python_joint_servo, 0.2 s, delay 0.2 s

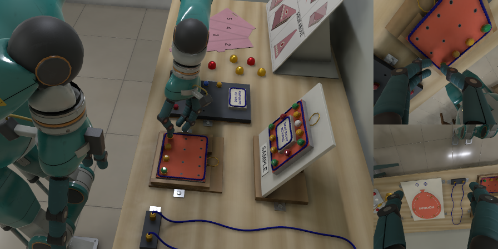R joints -44 107 99 107 114 -111 -57, 359 -414 265, 0 0 -100, 0 100 0, 126, tips 0 -75 146, 12 74 147, -12 74 147. L joints 105 40 -68 104 -89 89 -46, 431 -11 46, -9 -10 -99, -67 -73 13, 17, tips 0 18 145, 12 -16 147, -12 -16 147. Torso joints 386. Base. Camera 544 -755 744, -9 73 -68, 99 15 3
right.servo_j([-0.774, 1.871, 1.736, 1.868, 1.996, -1.932, -0.992])
right.gripper.move(0.126)
right.move_thumb(0.000, -0.075, 0.146)
right.move_index(0.012, 0.074, 0.147)
right.move_middle(-0.012, 0.074, 0.147)
left.servo_j([1.826, 0.698, -1.180, 1.813, -1.551, 1.557, -0.804])
left.gripper.move(0.017)
left.move_thumb(0.000, 0.018, 0.145)
left.move_index(0.012, -0.016, 0.147)
left.move_middle(-0.012, -0.016, 0.147)
torso.move(0.386)
base.move(0.000, 0.000, 0.000)

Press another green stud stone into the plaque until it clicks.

right.servo_j([-0.777, 1.878, 1.732, 1.857, 1.993, -1.930, -0.997])
left.servo_j([1.787, 0.684, -1.209, 1.796, -1.596, 1.524, -0.821])
left.gripper.move(0.018)
left.move_thumb(0.000, 0.019, 0.146)
left.move_middle(-0.012, -0.017, 0.147)
